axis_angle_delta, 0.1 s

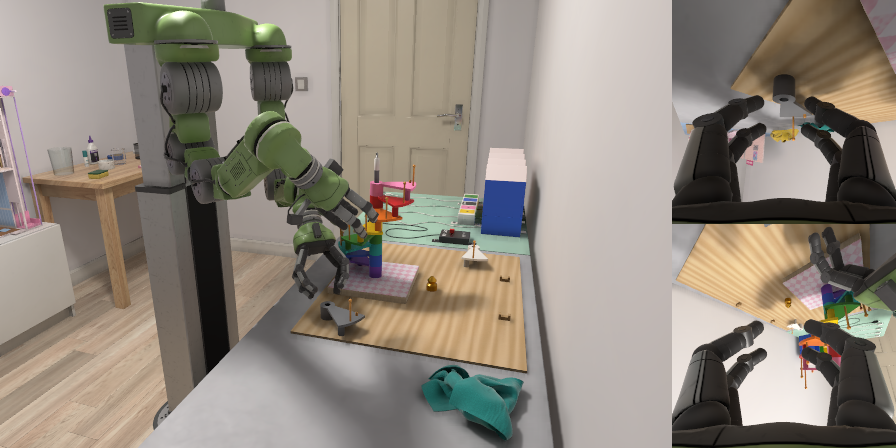R 497 -283 1013, 41 58 -71, -82 57 0, 44, tips 18 -30 147, 18 30 146, -18 29 146, -18 -30 147. L 420 -267 849, 43 -54 -72, 78 62 0, 44, tips 19 30 146, 18 -30 147, -18 -30 146, -18 30 146. Base. Camera 762 -1156 1310, -32 89 -31, 94 33 -1

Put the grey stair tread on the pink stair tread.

right position: 0.0 0.0 0.0; rotation: 0.79 0.55 0.27 0.1; gripper: 4.4; thumb: 0.0 0.0 0.0; index: 0.0 0.0 0.0; middle: 0.0 0.0 0.0; ring: 0.0 0.0 0.0
left position: 1.1 -1.5 -1.8; rotation: 0.01 -0.11 0.99 0.2; gripper: 4.4; thumb: 0.0 0.0 0.0; middle: 0.0 0.0 0.0; ring: 0.0 0.0 0.0
base: 0.0 0.0 0.0
